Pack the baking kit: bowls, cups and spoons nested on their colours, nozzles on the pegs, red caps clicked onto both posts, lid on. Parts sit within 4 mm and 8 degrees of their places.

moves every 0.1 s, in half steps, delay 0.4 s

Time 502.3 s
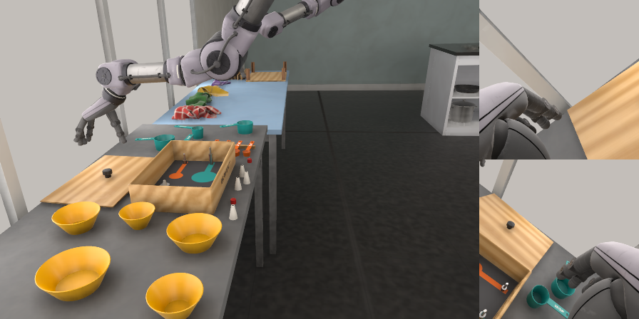C522 R485557597500600500401500515096t515488623i526605624m505606625r484606622l460602603e584488622 L394587513500600500599500486096t515512623i526395624m505394625r484394622l460398603e488525468

hold
L498500498
L495504490498498504500
L489508477498496508500
L484514463495494514500
L479520447493492520500
L476522433491492524500
L472520420490494530500
L471520412488496535500
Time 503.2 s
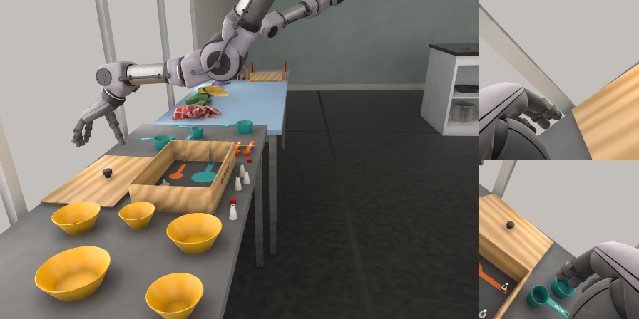C522 R485557597500600500401500515096t515488623i526605624m505606625r484606622l460602603e584488622 L392588511497600499599503487096t515512623i526395624m505394625r484394622l460398603e488525467

L477518407486500539500
L483512407488506539500
L489506411490512541500
L490488425493520546500
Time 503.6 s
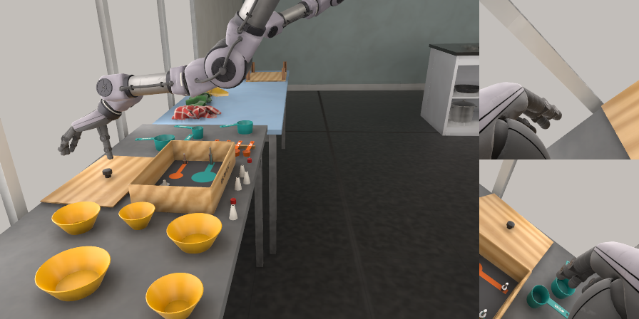C522 R485557597500600500401500515096t515488623i526605624m505606625r484606622l460602603e584488622 L386592497480598492598520492096t515512623i526395624m505394625r484394622l460398603e491529461

L492468456504526544500
L499456476512532539500
L512460493514540529500e524510463
Re500500500 L528472500513546515500e524508467
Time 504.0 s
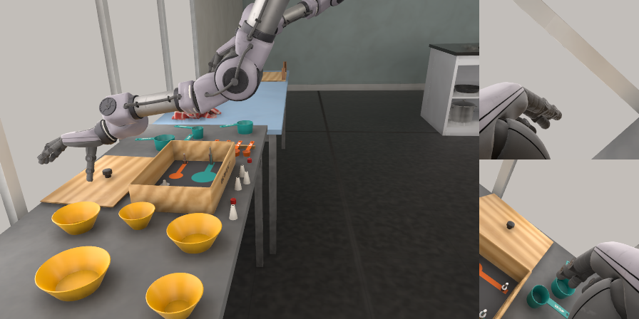C522 R485557597500600500401500515096t515488623i526605624m505606625r484606622l460602603e584488622 L381595476450586485587548485096t515512623i526395624m505394625r484394622l460398603e497534450

L544488504510550501500
L560506497505552488500
L575522488499550474500
L583536477494546460500
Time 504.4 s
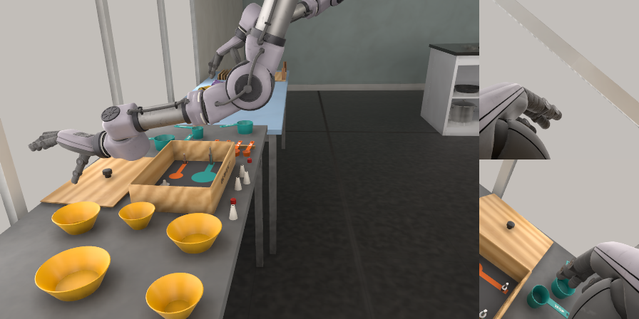C522 R485557597500600500401500515096t515488623i526605624m505606625r484606622l460602603e583488622 L380586470427568506564571470096t515512623i526395624m505394625r484394622l460398603e502537441

L588546459489536449500
L591548439481526441500
L588546425473514438500
L583540412469504438500
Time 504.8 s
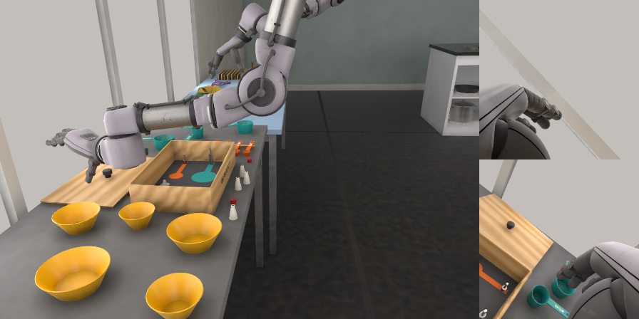C522 R485557597500600500401500515096t515488623i526605624m505606625r484606622l460602603e584489621 L393587470441573535554568450096t515512623i526395624m505394625r484394622l460398603e508538433

L577530404465492440500
L572518400461484444500
L564508401461478452500
L555498407462474460500
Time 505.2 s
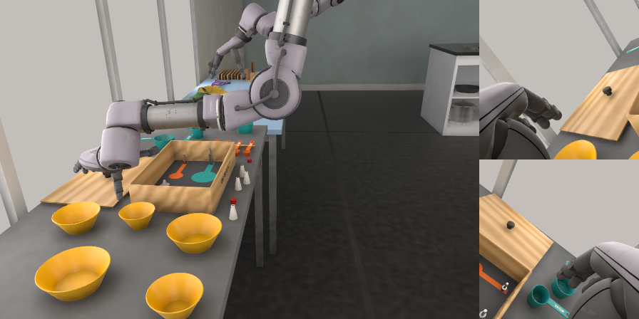C522 R485557597500600500401500515096t515488623i526605624m505606625r484606622l460602603e584489621 L415598458484594531564534431096t515512623i526395624m505394625r484394622l460398603e513538425

L547492414464472466500
L540486424465472472500
L533484438469474478500
L527484451475480485500
